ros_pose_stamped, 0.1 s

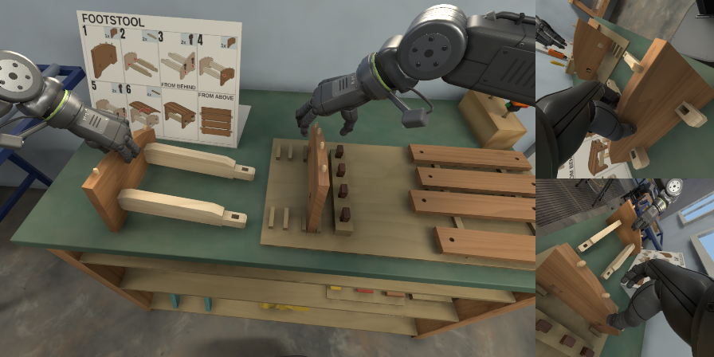R 509 -131 952, 25 -4 -97, 16 99 0, 55, tips 12 5 104, 20 73 105, 5 73 105, -8 34 55, -18 32 50. L 536 263 881, 28 10 -96, 18 97 15, 13, tips 12 -24 105, 19 -49 105, 5 -50 105, -9 -36 47, -18 -36 42. Base. Head -4 51. Camera 152 -6 1272, 62 -4 -79, -6 -100 0
right_pose: {position: {x: 0.5092, y: -0.1310, z: 0.9520}, orientation: {x: 0.079, y: 0.988, z: -0.010, w: 0.129}}
right_gripper: {position: 0.0551}
right_thumb: {thumb_x: 0.0122, thumb_y: 0.0052, thumb_z: 0.1043}
right_index: {index_x: 0.0197, index_y: 0.0730, index_z: 0.1054}
right_middle: {middle_x: 0.0050, middle_y: 0.0729, middle_z: 0.1055}
right_ring: {ring_x: -0.0082, ring_y: 0.0336, ring_z: 0.0552}
right_little: {little_x: -0.0177, little_y: 0.0324, little_z: 0.0498}
left_pose: {position: {x: 0.5357, y: 0.2634, z: 0.8810}, orientation: {x: 0.100, y: 0.984, z: 0.062, w: 0.135}}
left_gripper: {position: 0.0127}
left_thumb: {thumb_x: 0.0119, thumb_y: -0.0242, thumb_z: 0.1047}
left_index: {index_x: 0.0187, index_y: -0.0494, index_z: 0.1053}
left_middle: {middle_x: 0.0046, middle_y: -0.0497, middle_z: 0.1052}
left_ring: {ring_x: -0.0087, ring_y: -0.0362, ring_z: 0.0469}
left_little: {little_x: -0.0185, little_y: -0.0356, little_z: 0.0425}
base: {forward: 0.0000, left: 0.0000, turn_left: 0.000}
head: {pan: -0.063, tilt: 0.883}

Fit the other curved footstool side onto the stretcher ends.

right_pose: {position: {x: 0.5084, y: -0.1306, z: 0.9423}, orientation: {x: 0.079, y: 0.988, z: -0.010, w: 0.129}}
right_gripper: {position: 0.0476}
right_thumb: {thumb_x: 0.0122, thumb_y: 0.0113, thumb_z: 0.1043}
right_index: {index_x: 0.0197, index_y: 0.0680, index_z: 0.1054}
right_middle: {middle_x: 0.0050, middle_y: 0.0680, middle_z: 0.1055}
right_ring: {ring_x: -0.0082, ring_y: 0.0336, ring_z: 0.0550}
right_little: {little_x: -0.0174, little_y: 0.0323, little_z: 0.0498}
left_pose: {position: {x: 0.5352, y: 0.2637, z: 0.8798}, orientation: {x: 0.100, y: 0.984, z: 0.061, w: 0.134}}
left_gripper: {position: 0.0005}
left_thumb: {thumb_x: 0.0139, thumb_y: -0.0352, thumb_z: 0.1017}
left_index: {index_x: 0.0187, index_y: -0.0434, index_z: 0.1033}
left_middle: {middle_x: 0.0046, middle_y: -0.0457, middle_z: 0.1032}
left_ring: {ring_x: -0.0090, ring_y: -0.0356, ring_z: 0.0466}
left_little: {little_x: -0.0181, little_y: -0.0356, little_z: 0.0424}
base: {forward: 0.0001, left: 0.0000, turn_left: 0.000}
